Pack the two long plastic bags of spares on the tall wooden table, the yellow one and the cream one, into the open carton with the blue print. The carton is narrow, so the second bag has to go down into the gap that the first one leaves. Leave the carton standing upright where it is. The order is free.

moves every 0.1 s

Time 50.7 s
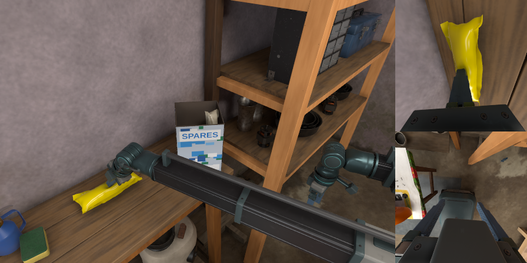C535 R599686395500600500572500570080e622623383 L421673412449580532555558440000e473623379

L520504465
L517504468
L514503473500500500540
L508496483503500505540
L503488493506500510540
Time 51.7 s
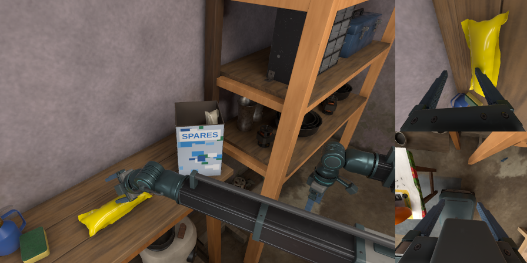C535 R599686395500600500572500570080e622623383 L429664398436566540543574448075e490623361

L500503499
hold
hold
hold
hold
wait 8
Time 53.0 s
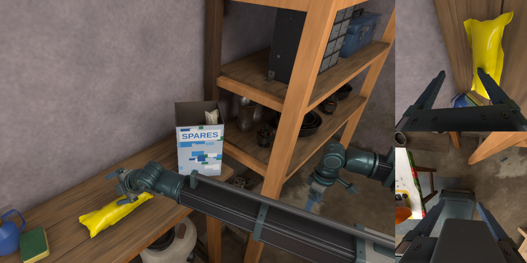C535 R599686395500600500572500570080e622623383 L429664398436566540543574448080e490623361

hold
R500504499e504504503 L500507499e505504504
R500509499e504508503 L500511499e504508504
R500511499e504510503 L499513499e504510504
R499507499 L499510499
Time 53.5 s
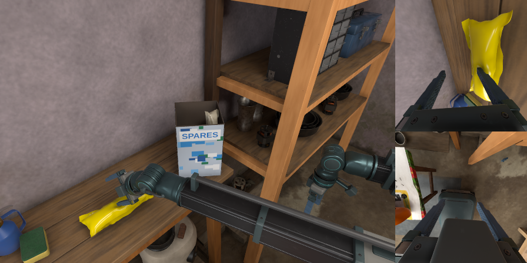C535 R600688395500600500572500570080e622626383 L429666398435565540542574448078e490626361

hold
hold
hold
hold
L499505499
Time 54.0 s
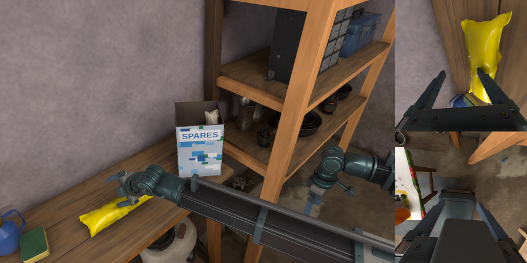C535 R600689395500600500572500570080e621627383 L429666398435565540543574448078e490627361

hold
hold
hold
hold
hold
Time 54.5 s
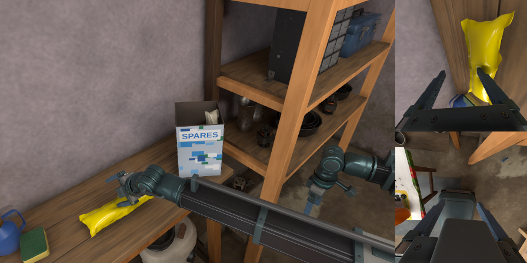C535 R600689395500600500572500570080e621627383 L429666398436565540543574448078e490627361

hold
hold
hold
hold
hold
